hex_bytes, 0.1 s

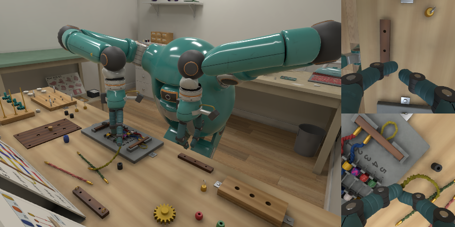R -155 354 610, 3 100 -9, 13 -9 -99, 40, tips 0 -3 141, 12 102 130, -12 6 143. L 67 341 540, 4 100 6, -61 7 -79, 48, tips 0 9 145, 12 -9 146, -12 -103 128. Base. Camera 434, 2 42 91, 100 -4 0

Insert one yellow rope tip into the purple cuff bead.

86378E8547DB83D7E8CD28008008008008008008008008008008008008008008009DB800800800800800800800800800800800800
